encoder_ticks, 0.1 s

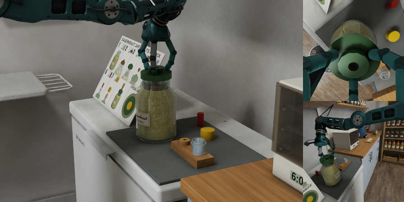R joints -22 75 24 40 -104 86, 599 284 258, 0 0 -100, 56 -83 0, 61, tips 0 -38 152, 34 20 152, -34 20 152. Torso joints 755. Base. Camera 116 -1259 663, 28 91 -31, 96 -29 -1
1799,2900,2315,2508,864,3030,61,0,-38,152,34,20,152,-34,20,152,755,0,0,2048

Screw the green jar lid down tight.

1800,2892,2332,2513,868,3056,53,0,-35,152,30,18,152,-30,18,152,755,0,0,2048
